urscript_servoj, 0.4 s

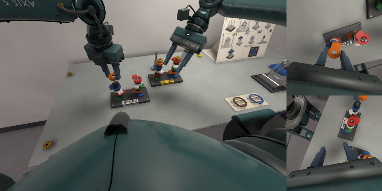R joints 120 57 -115 101 141 -82 98, 394 -192 194, -29 50 -82, 87 50 0, 54. L joints 117 22 -106 102 -66 80 44, 417 47 165, 1 -1 -100, -50 -86 0, 36. Torso joints 359. Base. Head -11 53. Camera 102 -15 428, 58 -12 -80, -20 -98 0
servoj([2.0935, 0.9908, -1.9999, 1.7712, 2.4559, -1.4281, 1.7046]) # right
rq_move(130) # right
servoj([2.0501, 0.3913, -1.8526, 1.7749, -1.1586, 1.3945, 0.7600]) # left
rq_move(171) # left
set_torso([0.359])
set_base([0.000, 0.000, 0.0000])
set_head([-0.1990, 0.9316])

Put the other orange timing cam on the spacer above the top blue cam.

servoj([2.0362, 0.3920, -1.8648, 1.7786, -1.1737, 1.3805, 0.7699]) # left
rq_move(194) # left
set_head([-0.2005, 0.9293])
